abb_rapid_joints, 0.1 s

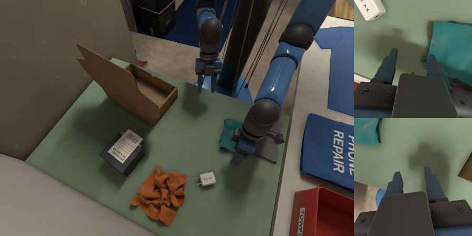R joints -23 5 111 2 -92 -4, 500 -29 109, 36 18 -92, 46 -89 0, 42. L joints -4 34 60 -2 -78 -83, 694 177 60, 27 1 -96, -96 -5 -27, 56. Torso joints 703. Base. Camera 953 76 702, -41 -23 -88, -45 89 -2
T_ROB_R: MoveAbsJ [-23.1,4.9,110.8,1.7,-92.0,-4.0], vmax, fine, tool0;
T_ROB_R: g_MoveTo 42.5;
T_ROB_L: MoveAbsJ [-4.1,34.4,59.8,-1.6,-78.4,-83.1], vmax, fine, tool0;
T_ROB_L: g_MoveTo 56.2;
Set_torso [702.9];
Set_base [0.0,0.0,0.0];

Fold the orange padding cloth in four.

T_ROB_L: MoveAbsJ [-4.1,34.3,60.1,-1.5,-78.6,-83.1], vmax, fine, tool0;
Set_base [-0.2,0.0,0.0];
